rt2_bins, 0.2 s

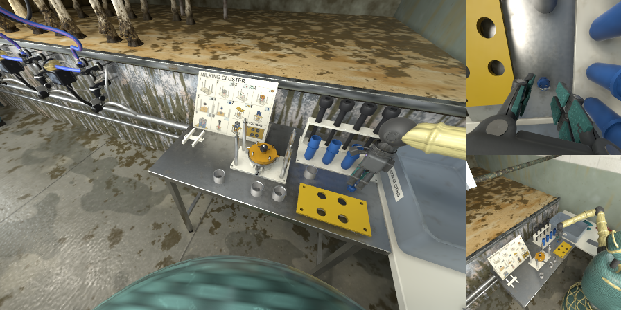R 590 -435 67, 0 0 -100, 81 -59 0, 42. Camera 130 7 624, 70 7 -71, 10 -100 0

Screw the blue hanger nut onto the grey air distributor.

0 128 127 114 128 128 128 160
